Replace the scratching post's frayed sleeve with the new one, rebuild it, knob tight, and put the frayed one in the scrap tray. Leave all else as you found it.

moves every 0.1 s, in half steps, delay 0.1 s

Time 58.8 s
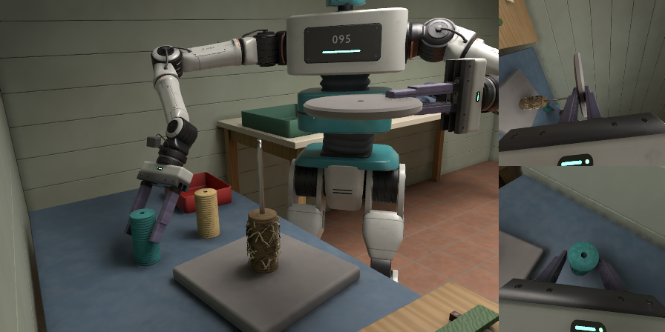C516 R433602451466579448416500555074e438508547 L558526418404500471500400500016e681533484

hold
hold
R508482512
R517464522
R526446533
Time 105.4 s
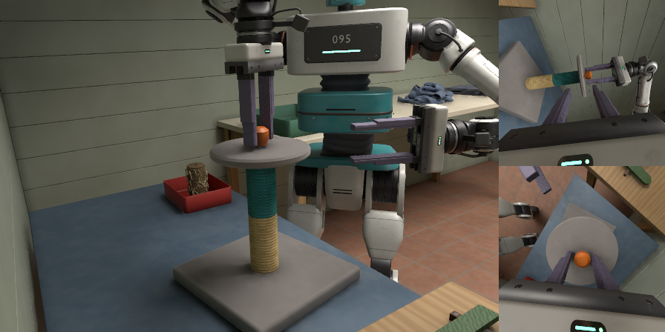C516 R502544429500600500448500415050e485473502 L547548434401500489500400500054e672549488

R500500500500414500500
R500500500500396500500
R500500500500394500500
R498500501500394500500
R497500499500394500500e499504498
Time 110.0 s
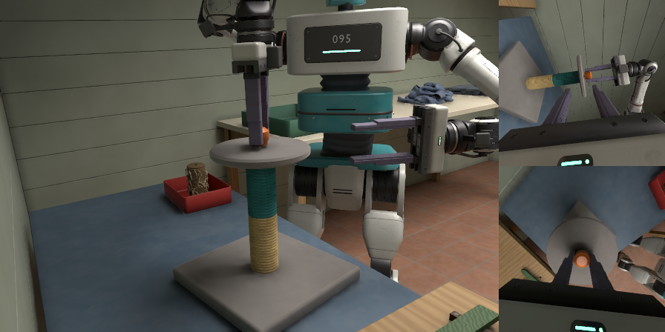C516 R502543429500600500538500592036e481481501 L547548434401500489500400500054e672549488

R499500503500608500500e504486502
R499500503500608500500
R499500503501606502500
R499500503501606502500
R499500503500606500500
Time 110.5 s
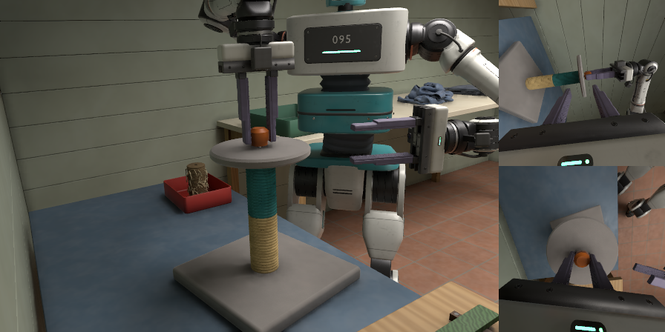C516 R502543429500600500599500517036e483478502 L547548434401500489500400500054e672549488

R499500503500606500500
R499500503502606499500
R500500504502606499500
R502500503500606500500
R502500503502606499500
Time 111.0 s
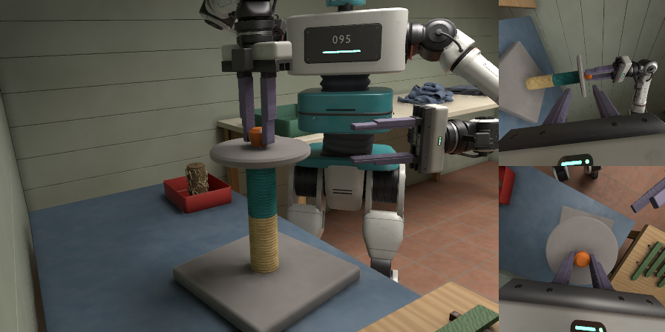C516 R502543429500600500567500426036e483477502 L547548434401500489500400500054e672549488

R501500502502606499500e510488501
R501500502500606500500
R501500502500606500500
R501500502502598499514
R501500502500562500500
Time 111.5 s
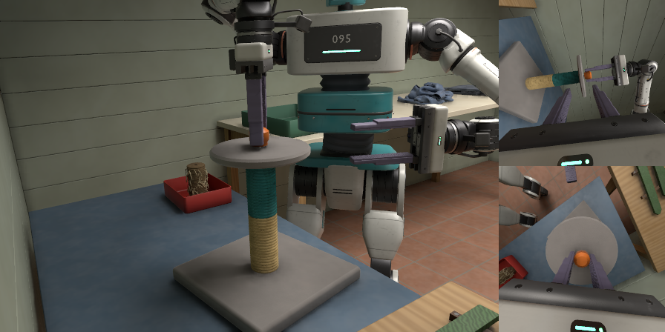C516 R502544429500600500483500402036e485474502 L547548434401500489500400500054e672549488

R501500502500522500500
hold
hold
hold
R500500500500492500500
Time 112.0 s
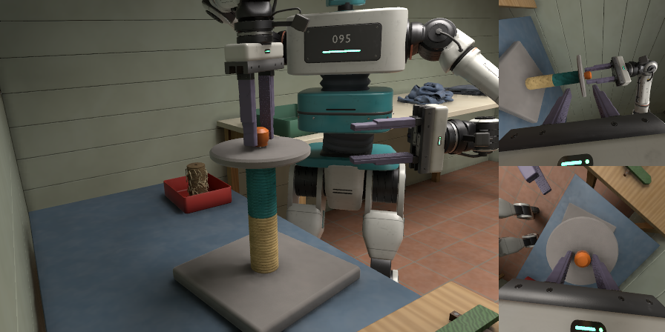C516 R502544429500600500448500415050e485473502 L547548434401500489500400500054e672549488

R500500500500456500500
R500500500500416500500
R499500498500398500500
R499500498500394500500
R500500500500394500500
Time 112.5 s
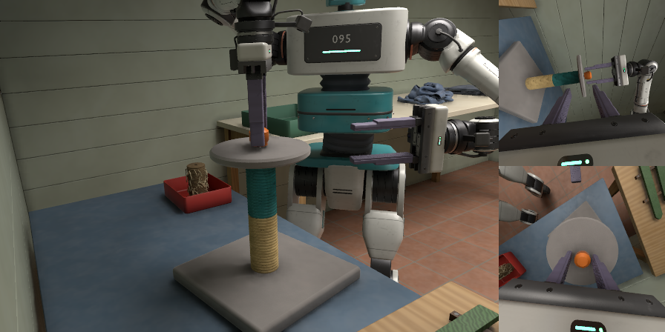C516 R502543429500600500498500400050e485475502 L547548434401500489500400500054e672549488

R500500500500394500500
R500500500500394500500
R500500500500394500500
R500502500500394500500
R500500500500394500500e498502501
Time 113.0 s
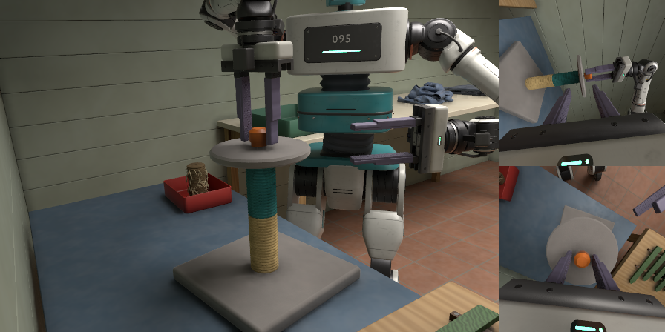C516 R502543429500600500583500445050e483477502 L547548434401500489500400500054e672549488

R500500500500394500500
R500500500500394500500
R500500500500394500500
R500500500500394500500
R500500500500394500500
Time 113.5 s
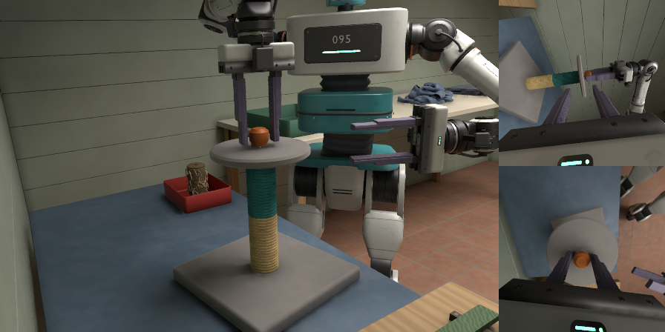C516 R502544429499600500595501532050e482479502 L547548434401500489500400500054e672549488

R500500500500394500500
R500500500500394500500
R500500500502394499500
R500500500502394499500
R500500500500394500500e500500500
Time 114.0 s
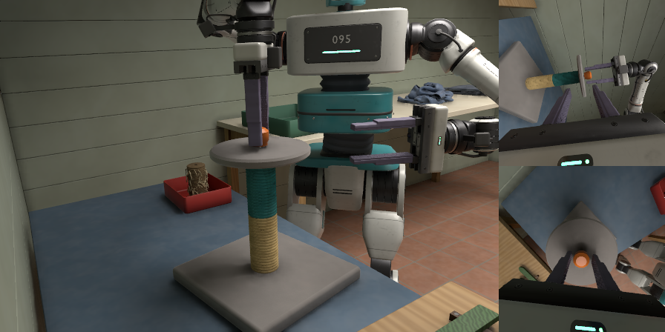C516 R502543429500600500514500599050e481481501 L547548434401500489500400500054e672549488

R500500500500394500500
R500500500500394500500
R502500499500394500500
R500500500500394500500
R500500500500394500500
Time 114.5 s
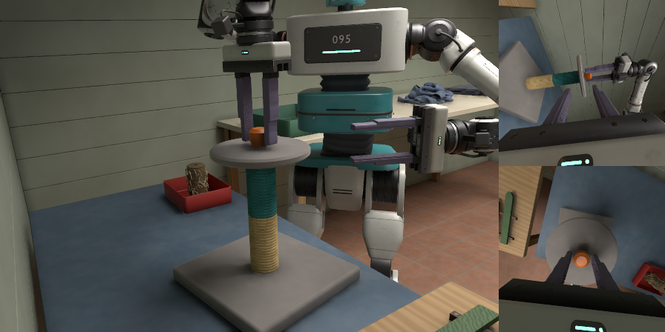C516 R502544429500600500424500565050e481483501 L547548434401500489500400500054e672549488

R500502500500402500500
R500500500500438500500
hold
hold
R500500500500500500474
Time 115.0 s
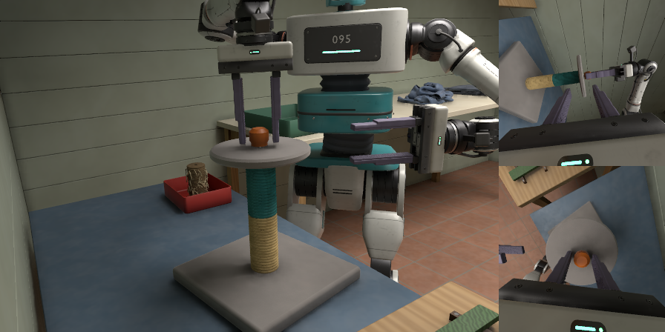C516 R502544429501600500400501502050e481484501 L547548434401500489500400500054e672549488

hold
hold
hold
hold
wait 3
R500500500500546500500
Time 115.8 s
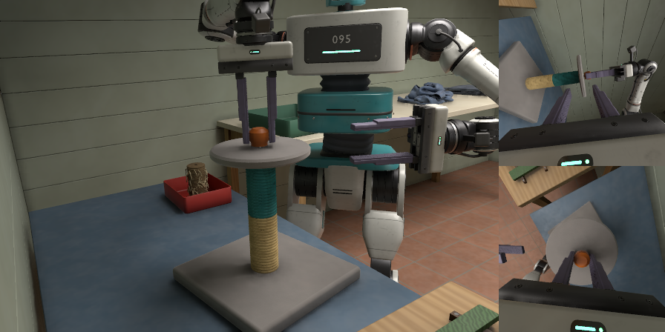C516 R502544429501600500400501502036e481484501 L547548434401500489500400500054e672549488

R500500500500590500500
R500500500500604500500
R500500500500606500500e501488502
R500500500500606500500
R500500500501606502500
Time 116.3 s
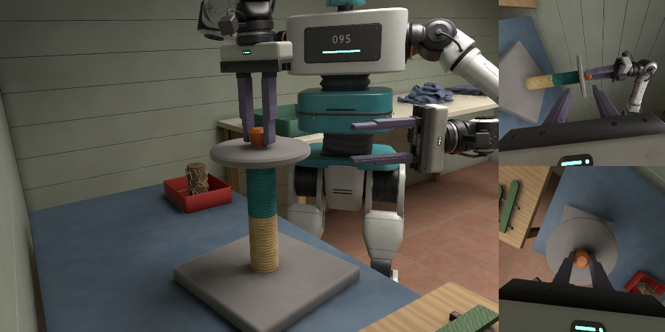C516 R502544429501600500427501569036e481483501 L547548434401500489500400500054e672549488

R498500501501606502500
R498500501500606500500
R498500501500608500500
R498500501501608502500
R498500501500606500500
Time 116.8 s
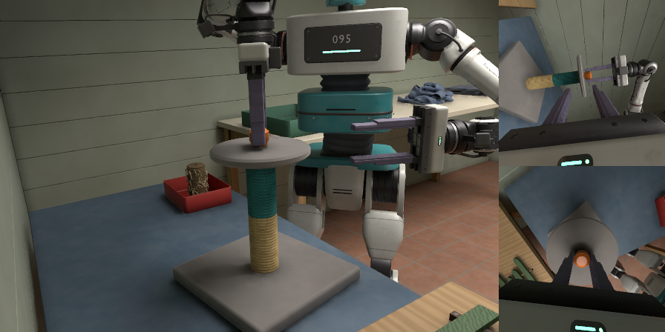C516 R502544429500600499509501600036e481481501 L547548434401500489500400500054e672549488

R499500503500606500500
R499500503502606499500e507488500
R499500503502606499500
R499500503500606500500
R499500503500606500500
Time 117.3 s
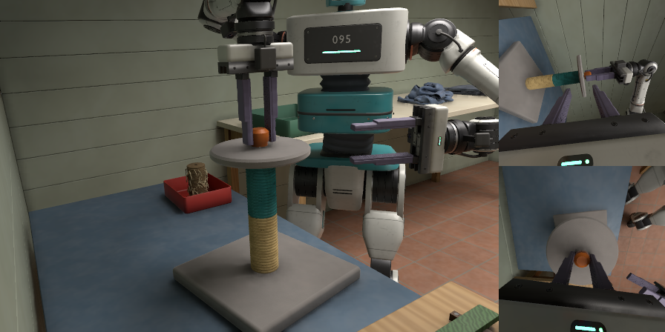C516 R502544429500600499593500536036e482479502 L547548434401500489500400500054e672549488

R499500503502606499500
R499500503502606499500
R499500503502606499500
R499500503502606499500
R501500502500608500500
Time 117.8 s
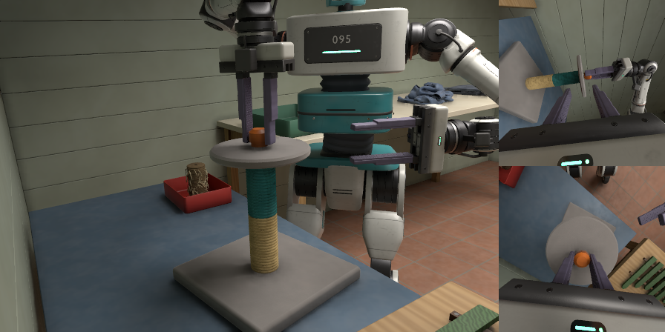C516 R502544429499600500581500441036e483477502 L547548434401500489500400500054e672549488

R501500502500608500500
R501500502500606500500e507486503
R501500502500606500500
R501500502499606498500
R501500502499598498514
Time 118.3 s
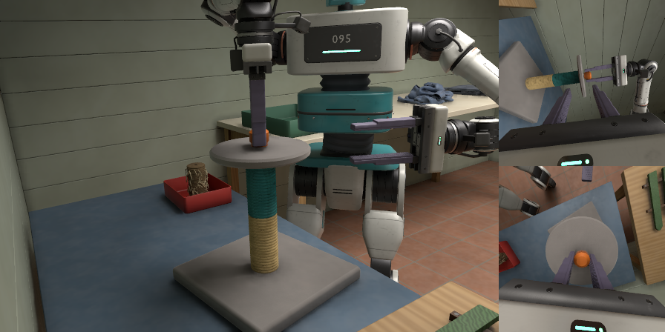C516 R502544429499600500502500400036e485475502 L547548434401500489500400500054e672549488

R501500502500560500500
R501500502500522500500
hold
R500500500500492500500
R499500498500454500500
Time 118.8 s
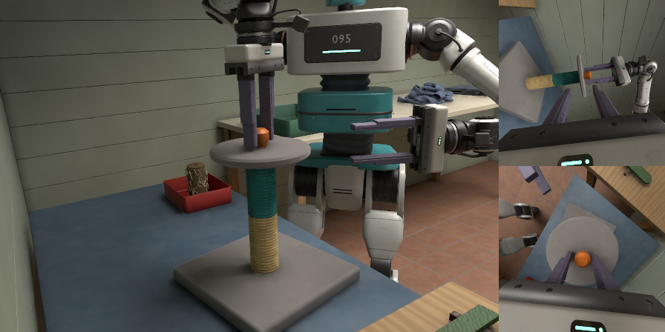C516 R502544429500600501447500415050e485474502 L547548434401500489500400500054e672549488

R500500500500414500500
R500500500500398500500
R500500500500394500500
R499500498499394498500
R500500500499394498500
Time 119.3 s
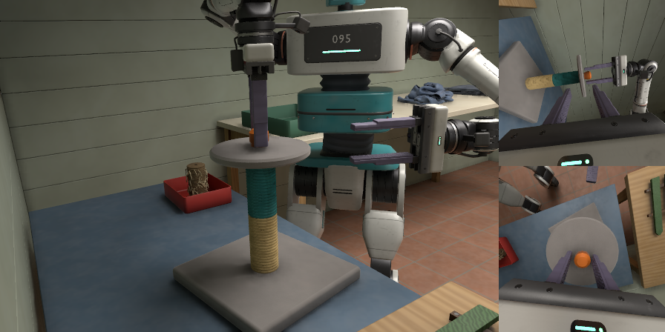C516 R502544429500600501518501402050e484476502 L547548434401500489500400500054e672549488

R500500500500394500500e498502501
R500502500500394500500
R502500499500394500500
R500500500500394500500
R500500500500394500500
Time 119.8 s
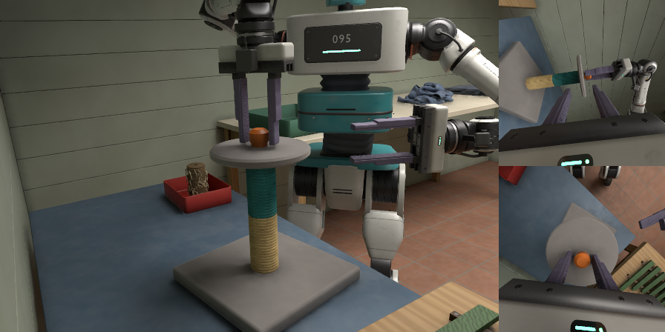C516 R502544429500600500589500454050e483478502 L547548434401500489500400500054e672549488

R500500500500394500500
R500500500500394500500
R500500500500394500500
R499500498500394500500
R500500500500394500500
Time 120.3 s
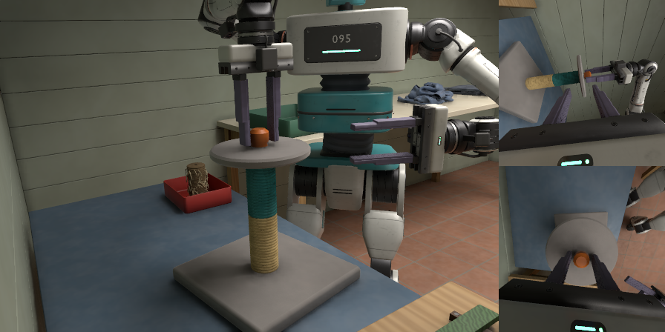C516 R502544429500600500581500559050e482480501 L547548434401500489500400500054e672549488

R500500500500394500500
R500500500500394500500
R500500500500394500500
R500500500500394500500e500500500
R500500500500394500500
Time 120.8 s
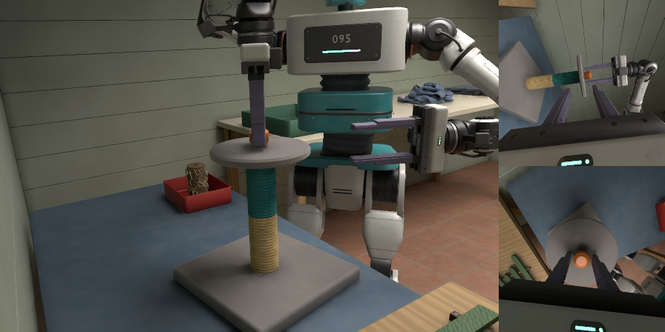C516 R502544429500600499493501600050e481482501 L547548434401500489500400500054e672549488

R500500500500394500500
R500500500500394500500
R500500500500394500500
R500500500501396502500
R500502500501402502500
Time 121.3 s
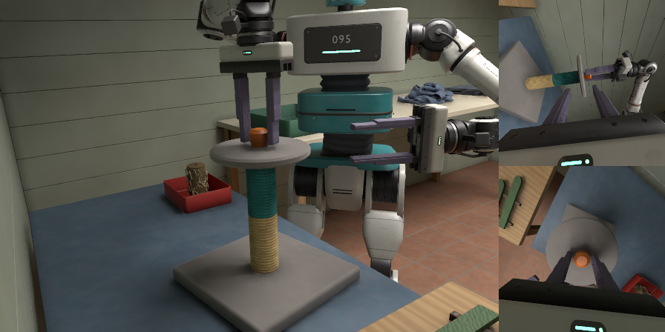C516 R502544429501600499412501548050e480483501 L547548434401500489500400500054e672549488

R500500500500438500500
R500500500500478500500
hold
R500500500500500500474
hold
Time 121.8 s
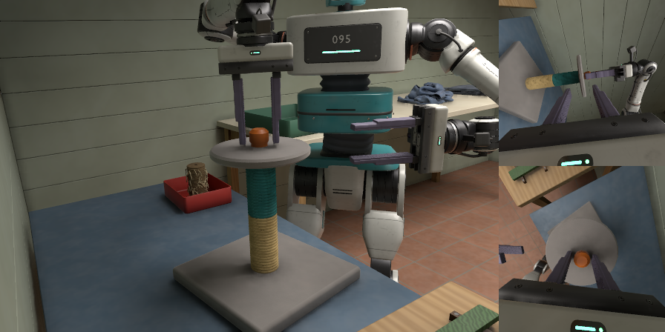C516 R502544429500600500400500502050e480484501 L547548434401500489500400500054e672549488

hold
hold
hold
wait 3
R500500500500546500500
R500500500500590500500
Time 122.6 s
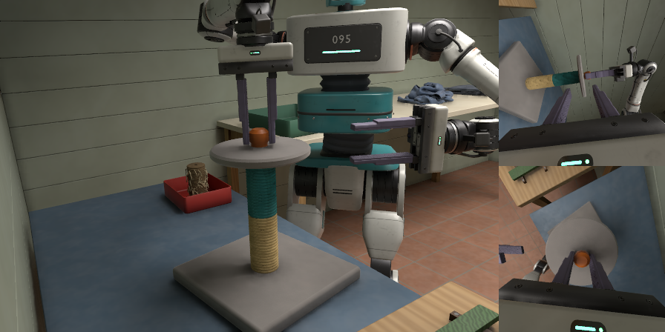C516 R502544429500600500400500502036e480484501 L547548434401500489500400500054e672549488

R500500500500606500500
R500500500500606500500e503488501
R500500500500606500500
R500500500500606500500
R498500501500606500500
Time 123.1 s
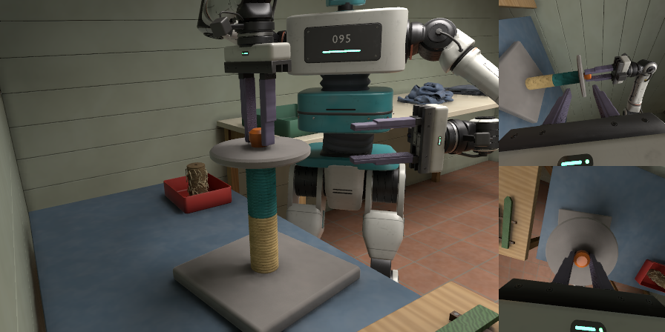C516 R502544429500600500443500582036e481482501 L547548434401500489500400500054e672549488

R498500501500606500500
R498500501500606500500
R498500501500606500500
R498500501500606500500
R498500501500606500500
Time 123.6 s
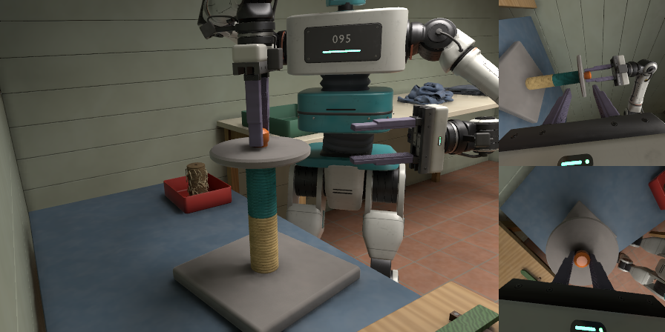C516 R502544429500600500529500596036e481481501 L547548434401500489500400500054e672549488

R499500503500608500500e504486502
R499500503500608500500
R499500503500606500500
R499500503500606500500
R499500503500606500500
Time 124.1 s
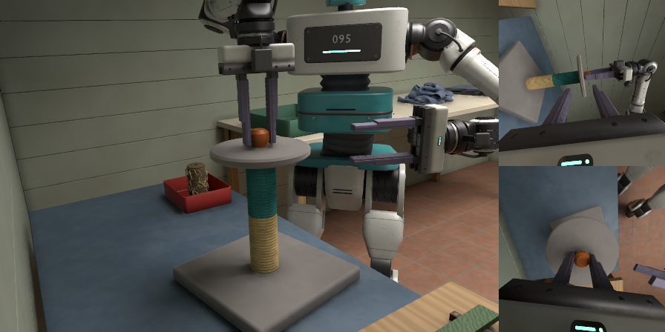C516 R502544429500600500599500517036e482479501 L547548434401500489500400500054e672549488

R499500503500606500500
R499500503500606500500
R500500504500606500500
R502500503500606500500
R502500503500606500500e507486500
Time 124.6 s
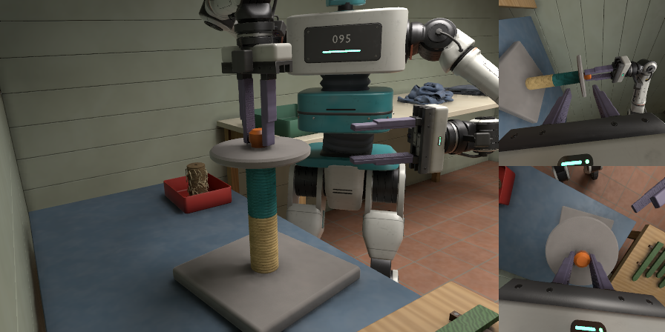C516 R502544429500600500567500425036e483477502 L547548434401500489500400500054e672549488

R501500502500606500500
R501500502500606500500
R501500502500606500500
R501500502500598500514
R501500502500560500500
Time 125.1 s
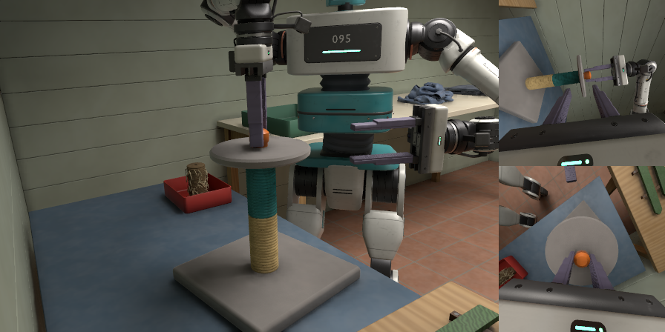C516 R502544429500600500472500404036e485474502 L547548434401500489500400500054e672549488

R501500502500522500500
hold
hold
hold
R499500498500492500500
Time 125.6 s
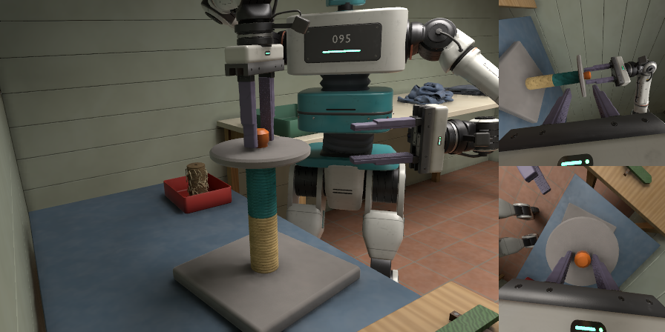C516 R502544429500600500447500415050e485474502 L547548434401500489500400500054e672549488

R499500498500454500500
R500500500500414500500
R500500500500398500500
R500500500500394500500
R500500500500394500500
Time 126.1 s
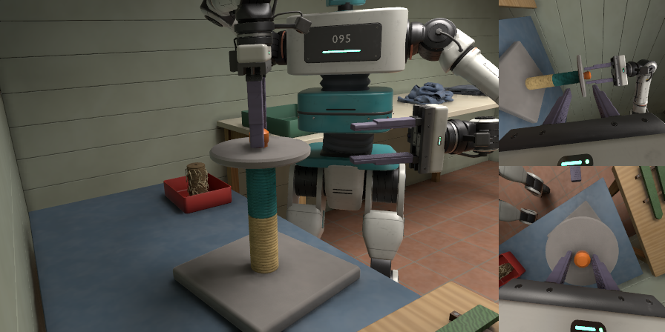C516 R502544429500600500498500400050e484475502 L547548434401500489500400500054e672549488

R500500500500394500500
R500500500500394500500
R500500500500394500500e498502501
R500500500500394500500
R502500499500394500500
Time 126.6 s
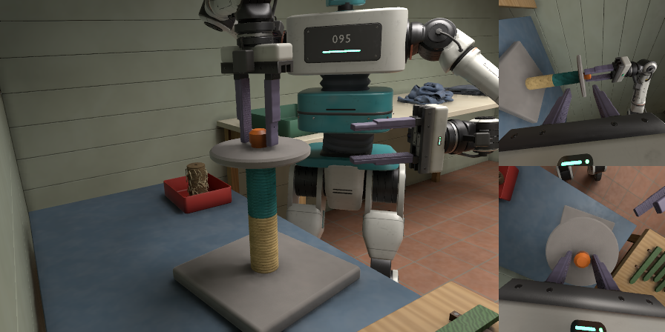C516 R502544429500600500583500445050e483478502 L547548434401500489500400500054e672549488

R500502500500394500500
R500500500500394500500
R500500500500394500500
R500500500500394500500
R500500500500394500500
